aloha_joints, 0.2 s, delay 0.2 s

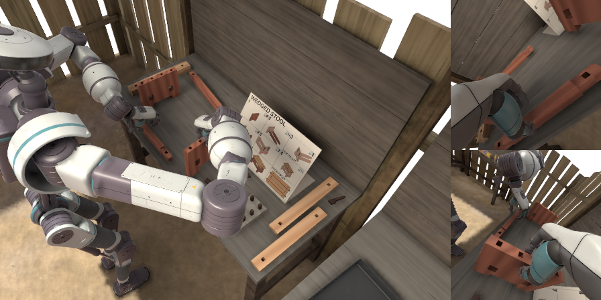R joints 103 59 -106 114 112 -46 -50, 554 -154 182, 0 2 -100, -1 100 2, 8, tips 22 37 153, 27 77 155, 9 55 78. L joints 76 51 -103 141 15 -99 89, 429 160 84, 0 26 -97, -100 0 0, 42, tips 21 -27 153, 30 -90 155, 6 -89 154. Torso joints 532. Base. Camera 53 -946 1323, 37 48 -79, 79 -61 0
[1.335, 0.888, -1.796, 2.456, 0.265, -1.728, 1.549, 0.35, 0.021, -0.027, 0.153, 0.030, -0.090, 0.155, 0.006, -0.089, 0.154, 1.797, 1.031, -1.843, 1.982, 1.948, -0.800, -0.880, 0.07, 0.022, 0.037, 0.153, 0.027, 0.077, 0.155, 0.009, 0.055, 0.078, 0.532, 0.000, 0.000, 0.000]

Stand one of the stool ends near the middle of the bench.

[1.334, 0.888, -1.796, 2.456, 0.265, -1.728, 1.549, 0.35, 0.021, -0.027, 0.153, 0.030, -0.090, 0.155, 0.006, -0.089, 0.154, 1.780, 1.028, -1.852, 1.988, 1.900, -0.762, -0.852, 0.00, 0.029, 0.068, 0.141, 0.029, 0.044, 0.140, 0.009, 0.055, 0.078, 0.532, 0.000, 0.000, 0.000]
